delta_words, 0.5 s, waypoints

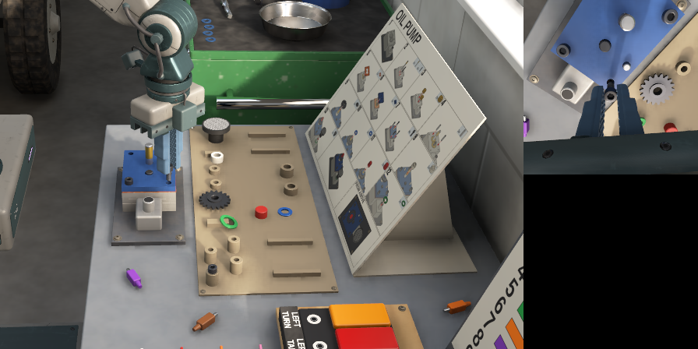R -108 677 1097, 0 100 0, 65 0 76, 12. Base. Camera 766, 3 53 85, 100 -5 0

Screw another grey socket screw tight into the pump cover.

R down 13 close 12 B500500500
